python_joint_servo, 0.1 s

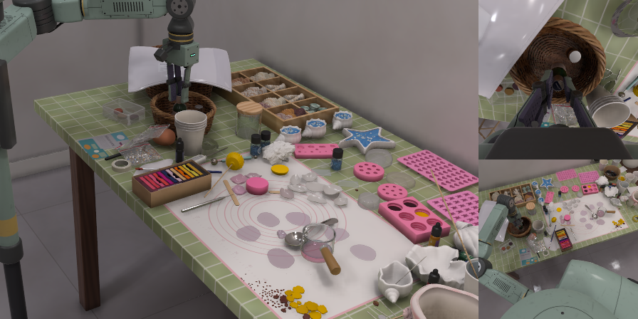R joints -4 98 85 86 82 95 127, 663 -361 98, -1 -1 -100, -50 -87 1, 19. Torso joints 589. Camera -992 -775 829, 87 13 -47, 18 -98 6
arm.servo_j([-0.074, 1.703, 1.486, 1.505, 1.435, 1.656, 2.222])
arm.gripper.move(0.019)
torso.move(0.589)

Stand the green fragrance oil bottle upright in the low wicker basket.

arm.servo_j([-0.073, 1.703, 1.487, 1.504, 1.434, 1.657, 2.223])
arm.gripper.move(0.000)
